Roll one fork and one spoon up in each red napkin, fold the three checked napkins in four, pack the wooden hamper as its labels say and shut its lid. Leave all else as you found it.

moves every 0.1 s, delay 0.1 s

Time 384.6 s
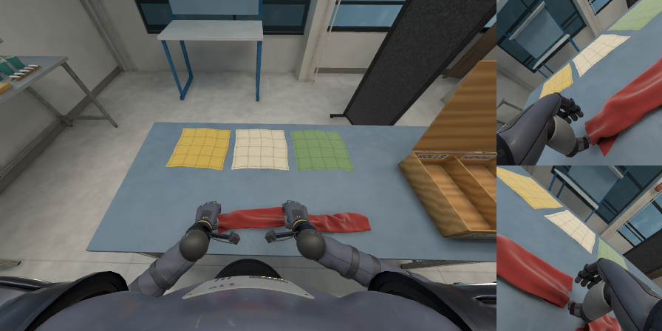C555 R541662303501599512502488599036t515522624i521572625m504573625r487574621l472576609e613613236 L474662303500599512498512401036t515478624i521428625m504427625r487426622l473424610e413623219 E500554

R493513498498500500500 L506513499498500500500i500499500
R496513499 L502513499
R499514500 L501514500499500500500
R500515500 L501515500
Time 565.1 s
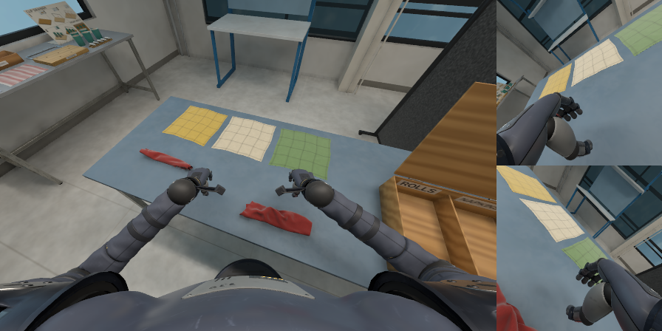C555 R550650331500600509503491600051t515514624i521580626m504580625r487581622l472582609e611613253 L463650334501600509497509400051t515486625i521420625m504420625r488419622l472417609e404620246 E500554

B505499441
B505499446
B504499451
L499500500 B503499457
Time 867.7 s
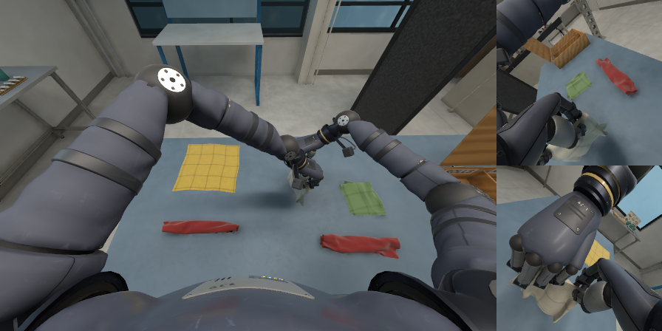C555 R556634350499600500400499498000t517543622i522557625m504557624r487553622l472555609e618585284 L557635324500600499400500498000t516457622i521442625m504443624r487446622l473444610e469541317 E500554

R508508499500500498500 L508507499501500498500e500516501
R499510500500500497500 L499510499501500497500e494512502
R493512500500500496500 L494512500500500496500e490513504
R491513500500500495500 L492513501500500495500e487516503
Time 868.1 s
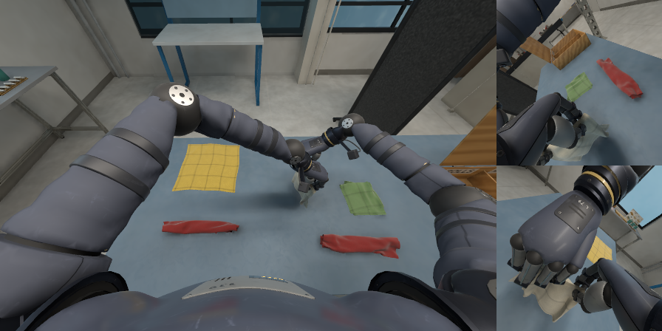C555 R561638350501600500400501498000t517543622i522557625m504557624r487553622l472555609e618585283 L562638323502600500400502498000t516457622i521442625m504442624r487446622l473444610e470548317 E500554

R491514500500500495500 L491514500500500494500e487514503
R490514500500500494500 L490514499500500494500e485514503
R488514499500500493500e492502508 L488515499500500493500e482516503
R486514499501500493500 L486514500500500493500e477519502
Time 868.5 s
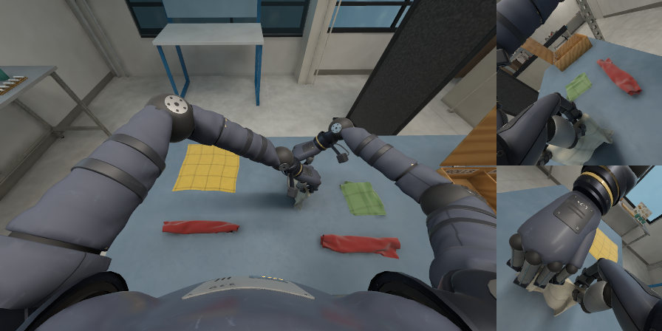C555 R558644350509600500400509499000t517543622i522557625m504557624r487553622l472555609e616587285 L559644323510599500401510498000t516457622i521442625m504442624r487446622l473444610e465554318 E500554

R484513500501500492500 L483514500500500492500e474524501
R482515499500500492500 L482516499500500492500e471528499
R482514500500500492500 L482514499500500492500e465536495
R482515499501500492500 L482515499500500492500e460546489
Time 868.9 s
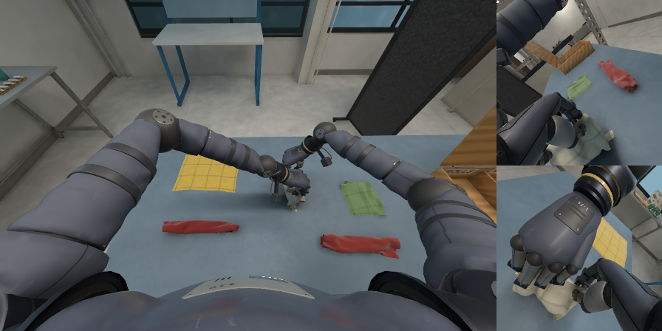C555 R552650350520598500402520499000t517543622i522557625m504557624r487553622l472555609e611588289 L553650323521598500402521498000t516457622i521442625m504442624r487446622l473444610e454564319 E500554

R481515499501500492500 L481516499500500492500e459552482
R480515499500500493500 L481516499501500492500e462552475
R480515500500500493500 L480516499501500493500e466550470
R481515499501499493500 L480516499500500493500e471546468
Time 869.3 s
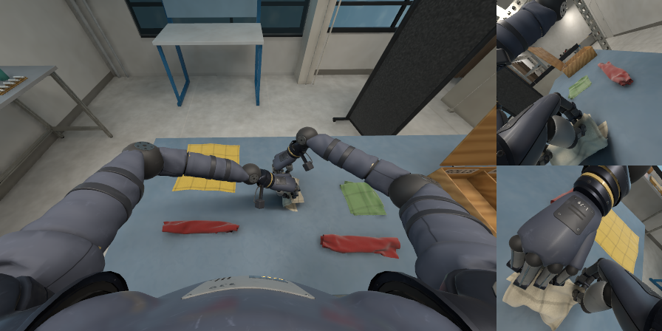C555 R544657349531595500405531499000t517543622i522557625m504557624r487553622l472555609e603590294 L546657323533594500406533498000t516457622i521442625m504442624r487446622l473444610e437584312 E500554

R481515499501499493500 L480515499500500493500e477540468
R481514499500500494500 L481514500501500494500e481533469
R480513499500500495500 L480513500501500495500
R481512499500500496500 L480512499500500495500
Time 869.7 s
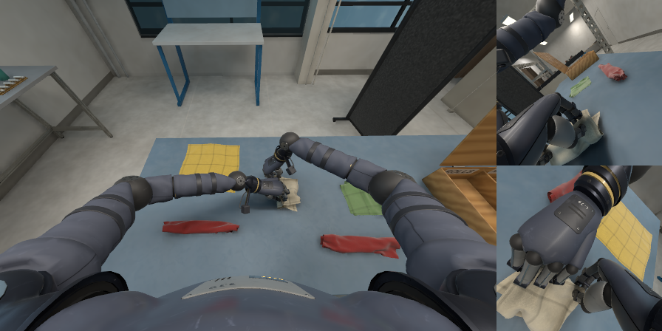C555 R536663349541591501409541498000t517543622i522557625m504557624r487553622l472555609e593593299 L537663323542591501409542498000t516457622i521442625m504442624r487446622l473444610e426601299 E500554

R481511499501500496500 L481511499500500496500
R482510499501500497500 L482510499500500497500
R482508499500500498500 L483509499500500497500
R483508499500500498500 L484508499
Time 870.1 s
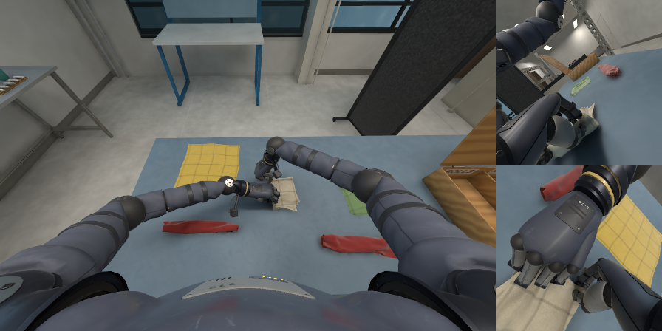C555 R529668349546589501411546498000t517543622i522557625m504557624r487553622l472555609e585595301 L529668323547588501412547498000t516457622i521442625m504442624r487446622l473444610e421609289 E500554

R484507500500500498500 L485507499500500498500
R486506500500500498500 L486506500
R487504500 L487506500500500499500
R489503499 L489504500
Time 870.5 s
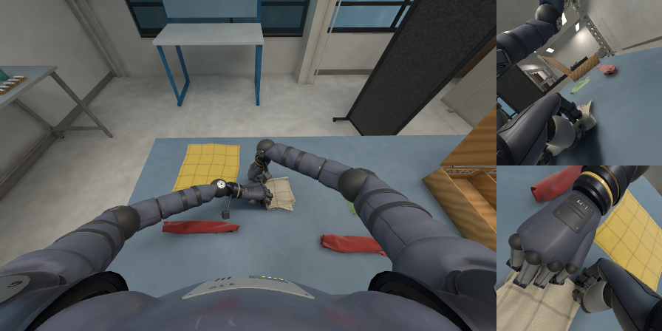C555 R522671349549587500413549498000t517543622i522557625m504557624r487553622l472555609e577596303 L523671323550587501413550498000t516457622i521442625m504442624r487446622l473444610e418612284 E500554

R494502499 L494502499
R498501500
hold
L500500500
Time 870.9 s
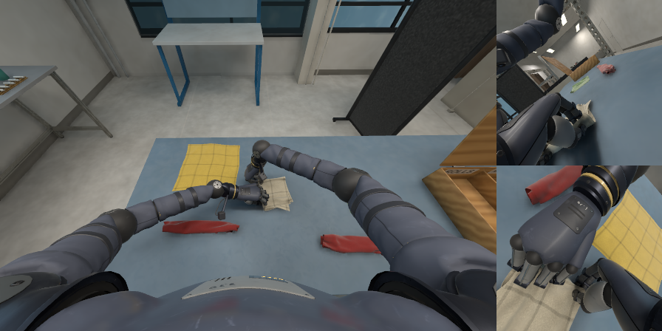C555 R519672349549587501413549498000t517543622i522557625m504557624r487553622l472555609e574597303 L520672323550586501414550498000t516457622i521442625m504442624r487446622l473444610e416612282 E500554

hold
R499499499t500505498i499494498m500499500r500502500l500502500 L498499500t500495499i500506499m500501500r500498500l500498500
R497499499t499495501i499500500m500503501r500506500l500506500 L497499500t499505502i500499500m500497501r500493500l500494500
R495497500500500502500t499483502i500510500m500511501r500514500l500513500 L495497500500500503500t499516502i500491500m500490501r500486500l499487500
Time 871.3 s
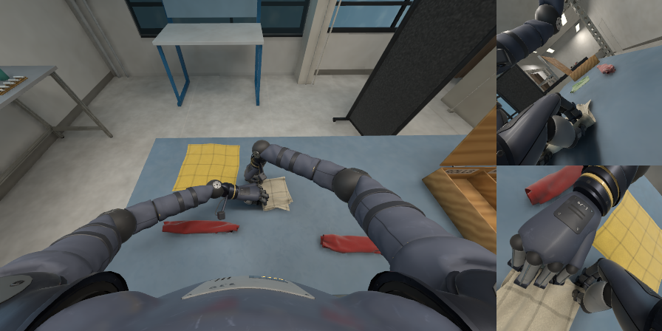C555 R518672349549587501413549498000t516543622i521557625m504557624r487554622l472557609e574597303 L519672323550587501413550498001t516458622i521442625m504442625r487445622l473443610e416612282 E500554

R494493500500500506500t499488502i500506500m500505501r500507500l500507500 L494494500500500506500t499511502i500495500m500496501r500494500l500494500
R496489501500500509500t499485501i500512500m500510500r500510500l500510500 L496489500500500509500t499515501i500490500m500491500r500490500l501491500
R499484501500500512500t500495500i500504500m500503500r500504500l501504500 L500484499500500511500t500505500i500497500m500498500r500497500l500496500
R505478502500500514500t500489500i500510500m500510500r500511500l501511500 L506477498500500514500t500511500i500490500m500490500r500490500l500489500
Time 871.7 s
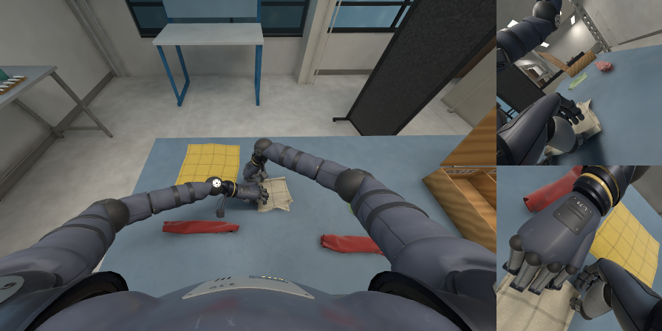C555 R516669349540592501409540498026t515527624i521567625m504567625r487567622l472569609e576597302 L517669323541591501409541498025t515473624i521433625m504433625r487432622l473432610e413606287 E500554

R510475503500500514500t500490500i500509500m500510500r500510500l500510500 L509474497499500514500t500510500i500490500m500490500r500490500l500489500
R508483503499500509500l500508500 L506482498499500509500
hold
R499500499500500500500
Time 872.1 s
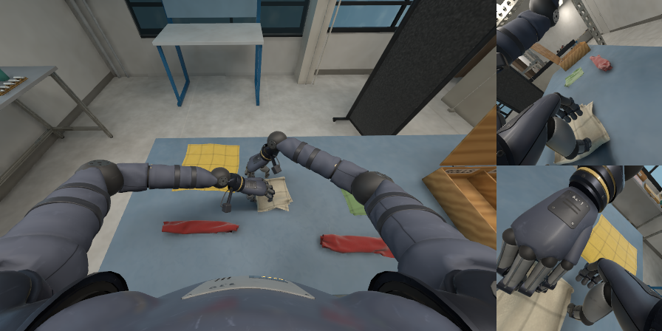C555 R517661350525597501403525498046t515517624i521577625m504578625r487578622l472580609e585596300 L518661322526597501404526499046t515483624i521423625m504423625r487422622l473420610e413587304 E500554

hold
hold
R501500500
hold
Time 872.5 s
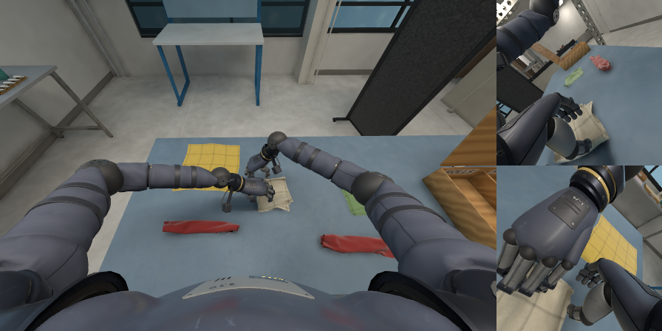C555 R518661350525597501403525498047t515516624i521577625m504578625r487578622l473580609e586596300 L519661322527596501404527498047t515484624i521422625m504422625r487422622l473420610e414587304 E500554

L501500500
R500500500
hold
R501500500 L501500500
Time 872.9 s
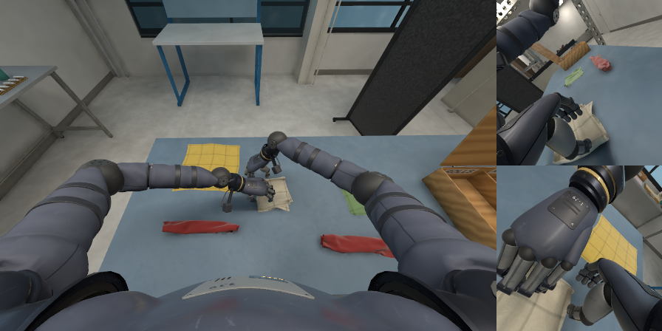C555 R518661350525597501403525498047t515516624i521577625m504578625r487578622l473580609e586596300 L519661322527596500404527498047t515484624i521422625m504422625r487422622l473420610e414587304 E500554

hold
hold
R500497500500500501500 L492493499500498501500
R499494501500501503500t500499500i500501500r500501500l500501500 L483487499500496502500i500499500m500499500l500499499e485481502
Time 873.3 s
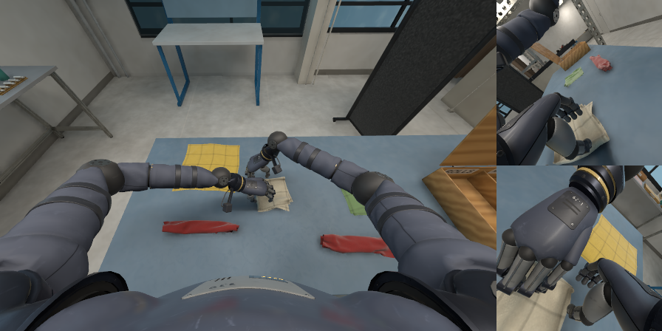C555 R518661350525597501403525498047t515516624i521577625m504578625r487578622l473580609e586596300 L519661322526596500404526498047t515484624i521422625m504422625r487422622l473420610e414587304 E500554

R499491502500501504500 L478482501500494503500t500501500e481478500
R499490502500501504500 L476481501499494504500r500499500l500499500e479482495
R500490502500501504500 L474481502499494505500e474491487
R500491501499500505500i500501500m500501500r500501500l500501500 L472482502499493505500e472501480
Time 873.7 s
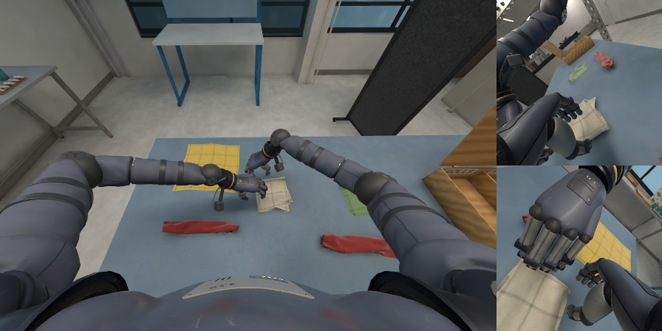C555 R518657351520598501402520500048t515515624i521578625m504578625r487579622l472581609e587596299 L509653322521598502403521490048t515485624i521422625m504422625r487421622l473419609e407579304 E500554

R500492501500500504500 L470483503499492505500e472505476
R499492502500501503500 L469485504499491505500e474505475
R497493504500504503500 L467489505499489504500e476508472
R495493506500508503500 L466492507498487503500e478518465
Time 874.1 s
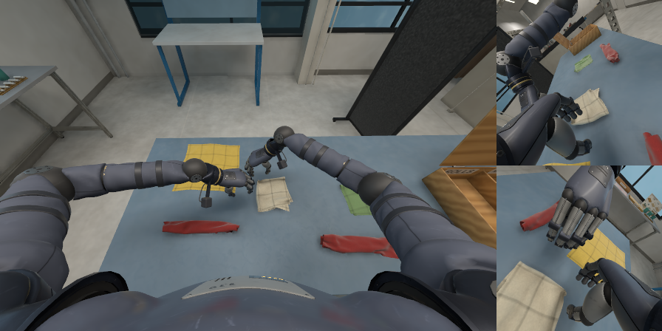C555 R517654352514599500401514501049t515515624i521579625m504579625r487579622l472581609e589596299 L496646324514599503404514477048t515485624i521421625m504421625r487421622l473419609e395580294 E500554

R494493508501510502500 L464494510498485503500e483528459
R493492509501511502500 L462495513498484503500e489532457
R491491510501513503500 L461495515498484503500e495530460
R491492510501514503500 L461495518498484504500e501529465
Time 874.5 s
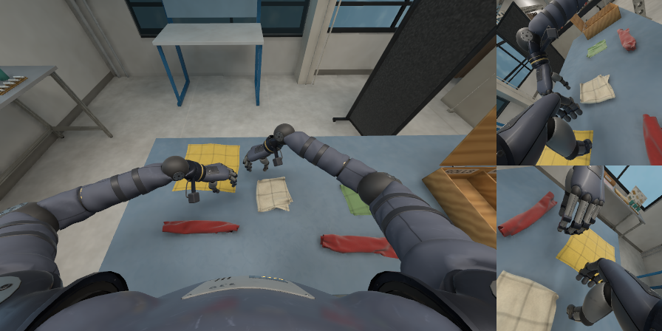C555 R514650355510599499402510516049t515515624i521579625m504579625r487579622l472581609e589596299 L480644329509600503411509456048t515485624i521421625m504421625r487421622l473419609e387590278 E500554

R491493510501515504500 L462495520499484504500e506528471
R490493510501516504500 L463496522499483503500e511528476
R489494511502516504500 L464497523498483503500e517527482
R489495511502517504500 L466497524498483503500e522527489
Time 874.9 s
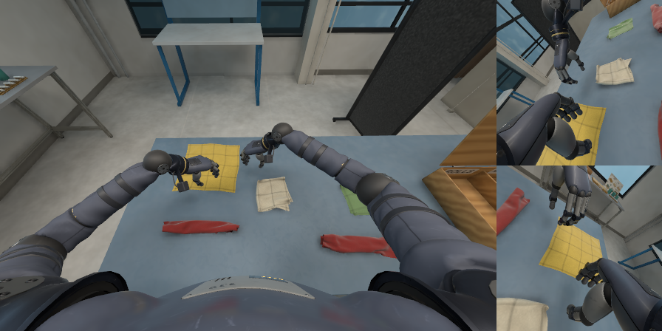C555 R510647360505600499408505538049t515515624i521579625m504579625r487579622l472581609e588596299 L463642337504600501424504435049t515485624i521421625m504421625r487421622l473419609e388601264 E500554

R489497510501518503500 L469499524499483503500e524525493
R488499509501518502500 L471501524499483503500e526523497
R487500509501519501500 L473503524500483502500e526521500
R487502509500519501500 L475506525501484501500e526518503
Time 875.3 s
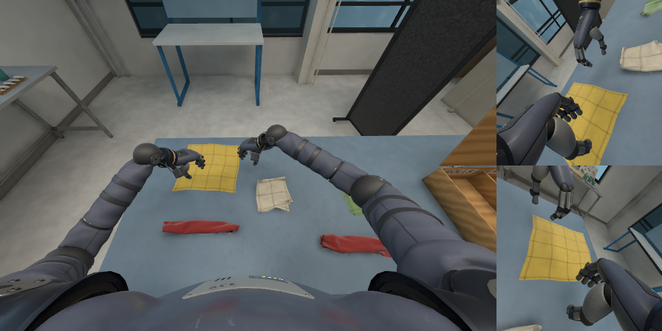C555 R505646364501600500419501559049t515515624i521579625m504579625r487579622l472581609e585598298 L450642346500600500440500420049t515485624i521421625m504421625r487421622l473419609e398612260 E500554

R486502509500519500500 L476509526501485500500e526515506
R487503509501519500500 L478511527500485500500e526512509
R487505508501519500500 L480513527500485500500e526511511
R487506508500519500500 L481514527501486500500e525509512
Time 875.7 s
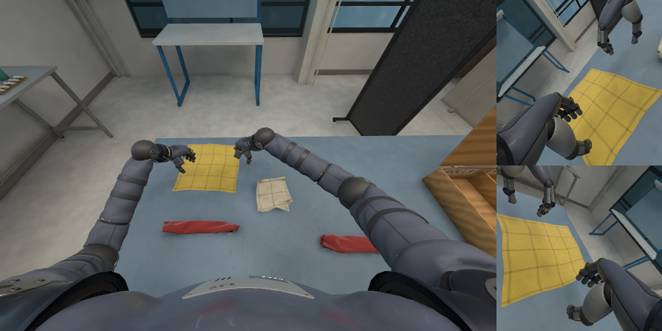C555 R499648368500600500442500581049t515515624i521579625m504579625r487580622l472581609e578601299 L438647358500600499463499407049t515485624i521421625m504421625r487421622l473419609e409619262 E500554

R487507508500519500500 L483515526501487501500e525507513
R487507507500518499500 L485515525501487501500e524505515
R488508506500517499500 L487514524501488501500e523503516
R489509505501516500500 L489513524501490500500e522501516
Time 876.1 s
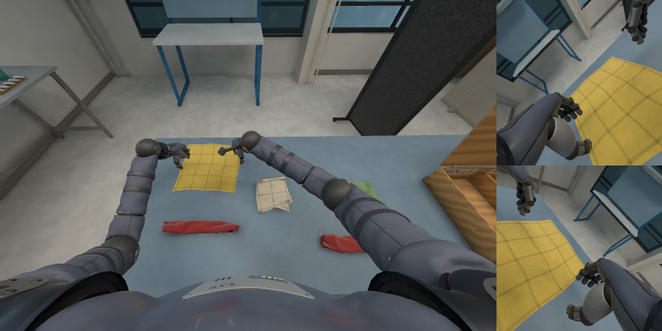C555 R494651372500600500466500594049t515515624i521579625m504579625r487580622l472581609e567604299 L430653368500600499483499401049t515485624i521421625m504421625r487421622l473419609e419621267 E500554

R489510504501516500500 L491512521501491500500e521499516
R490510504500515500500 L494510518501492501500e518499513
R490510504500513500500 L497505512e511499508
R491510503500512499500e481494503 L500502505
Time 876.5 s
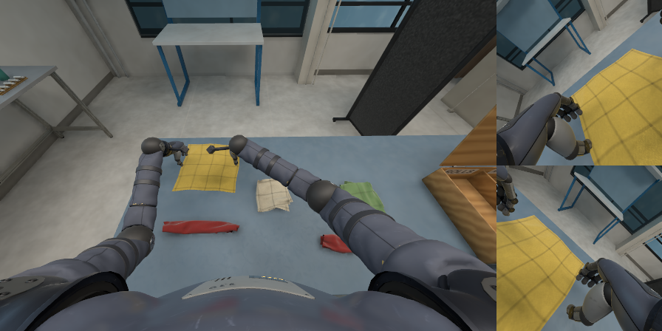C555 R489655374500600500489500599049t515515624i521579625m504579625r487580622l472581609e557605298 L426659376500600499496499400049t515485624i521421625m504421625r487421622l473419609e427621273 E500554

R492509502500511499500e484491505 L501499501501500500500
R494507502501509500500e487494503
R496504501501505500500
R499502500500502500500
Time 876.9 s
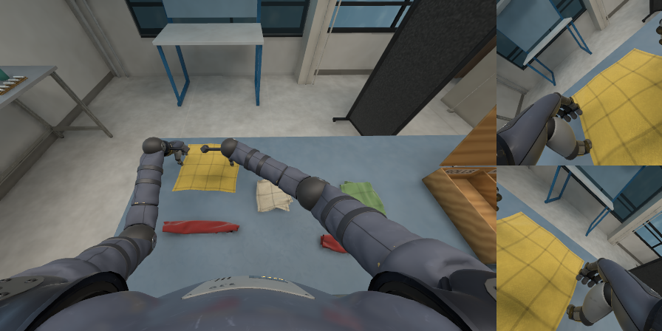C555 R486659375500600500503500600049t515515624i521579625m504579625r487580622l472581609e549602300 L426659377500600500496500400049t515485624i521421625m504421625r487421622l473419609e428621274 E500554

hold
R500500500
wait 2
R499499500 L499499500
hold
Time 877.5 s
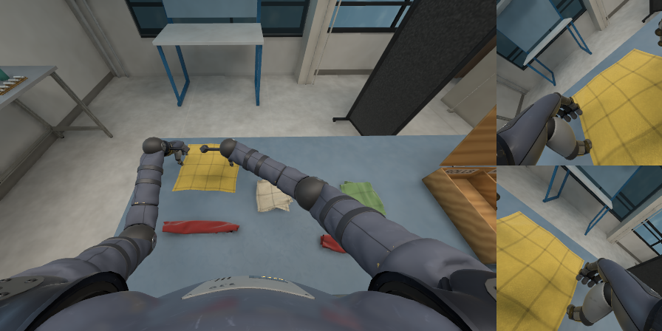C555 R486659375500600500504500600049t515515624i521579625m504579625r487580622l472581609e548602300 L426659377500600500496500400049t515485624i521421625m504421625r487421622l473419609e428621274 E500554

R499499500
hold
hold
hold
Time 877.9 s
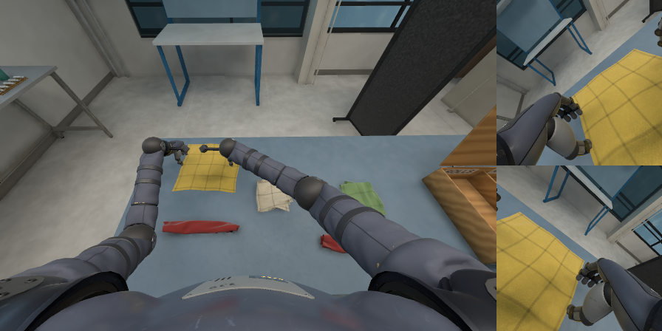C555 R485659375500600500504500600049t515515624i521579625m504579625r487580622l472581609e548602300 L426659377500600500496500400049t515485624i521421625m504421625r487421622l473419609e428621274 E500554

R499504500 L500504501
R498508501e498497502 L500508503
R497511501e496495503 L500511504
R498512502e495495502 L500513504
R498514502501501500500e493495502 L500514503501500500500
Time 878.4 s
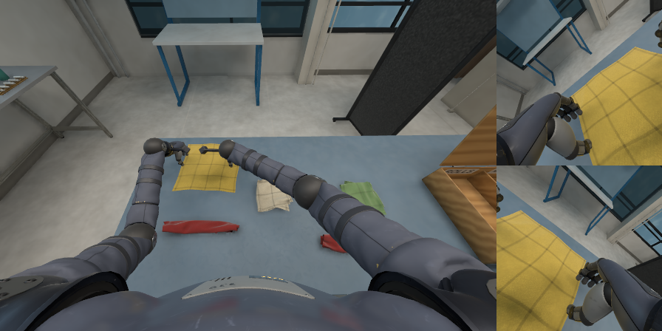C555 R485661375500600500504500600049t515515624i521579625m504579625r487580622l472581609e547601300 L426661378500600500496500400049t515485624i521421625m504421625r487421622l473419609e428621275 E500554

R498515502e492494503 L500514503501501500500
R498515501e492494502 L500515502
R498514501e492495502 L500515502
R499514500e492497500 L500515501
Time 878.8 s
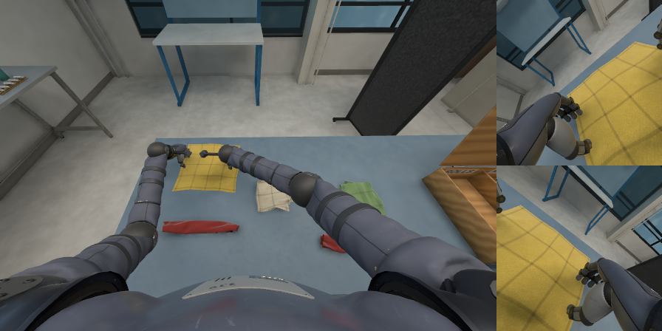C555 R484668376500600501505499600049t515515624i521579625m504579625r487580622l472581609e543598301 L425668379500600500495500400049t515485624i521421625m504421625r487421622l473419609e429621276 E500554

R500513500e492498499 L501513500
R501512500e493498499 L501511500501500500500
R500509500e494499499 L500509500
Re497499500 L500505500
